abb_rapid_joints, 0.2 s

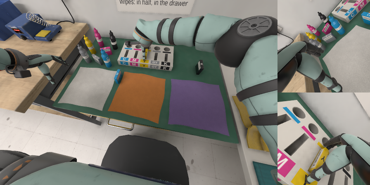R joints 115 16 -101 58 -125 70 -121, 663 71 854, 1 -3 -100, 100 -3 1, 81, tips 13 -7 104, 18 87 105, 3 86 105. L joints -23 81 53 134 104 -88 59, 390 403 941, 0 0 -100, -100 0 0, 81, tips 13 10 103, 18 -89 104, 3 -90 105. Torso joints 150. Base. Head 10 48. Camera 197 16 1240, 45 11 -89, 17 -98 -4
T_ROB_R: MoveAbsJ [115.1,16.0,-101.0,58.0,-125.3,70.5,-121.3], vmax, fine, tool0;
T_ROB_R: g_MoveTo 80.6;
T_ROB_R: Set_thumb [12.7,-7.4,104.2];
T_ROB_R: Set_index [17.5,86.8,105.0];
T_ROB_R: Set_middle [3.2,86.1,105.5];
T_ROB_L: MoveAbsJ [-23.1,80.9,53.3,134.2,104.2,-87.7,59.0], vmax, fine, tool0;
T_ROB_L: g_MoveTo 80.6;
T_ROB_L: Set_thumb [12.7,10.3,103.3];
T_ROB_L: Set_index [17.8,-89.0,104.3];
T_ROB_L: Set_middle [3.4,-89.5,105.3];
Set_torso [149.8];
Set_base [0.0,0.0,0.0];
Set_head [10.0,48.1];

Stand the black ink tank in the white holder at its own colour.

T_ROB_R: MoveAbsJ [116.1,16.6,-100.7,58.4,-124.7,71.2,-122.0], vmax, fine, tool0;
T_ROB_R: g_MoveTo 80.2;
T_ROB_R: Set_thumb [12.9,-6.8,104.7];
T_ROB_R: Set_index [17.4,86.8,105.4];
T_ROB_R: Set_middle [3.3,86.2,105.4];
